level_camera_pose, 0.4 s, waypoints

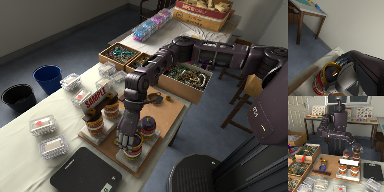R 5 533 285, 12 99 -7, -35 -2 -94, 67, tips 16 1 104, 18 85 105, 2 78 105, -11 85 102, -23 85 87. Base. Camera 693, 6 73 68, 100 -8 0
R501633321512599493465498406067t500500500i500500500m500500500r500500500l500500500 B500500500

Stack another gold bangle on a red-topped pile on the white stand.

R501637321512599494465498406052t499514500m501486498
